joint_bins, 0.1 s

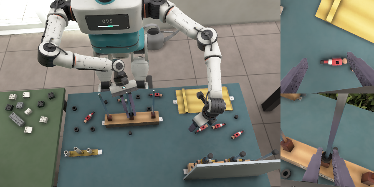R joints 99 1 -115 104 -136 67 104, 505 94 803, 67 21 -71, 30 -95 0, 24. L joints 94 46 -110 51 -73 83 -142, 554 436 772, -8 -6 -99, -57 82 -1, 94. Torso joints 252. Base. Camera 943 182 1835, -47 -3 -88, 1 100 -4

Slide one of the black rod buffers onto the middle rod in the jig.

129 129 128 130 127 129 129 0 129 133 127 135 123 121 125 188 128 128 128 128
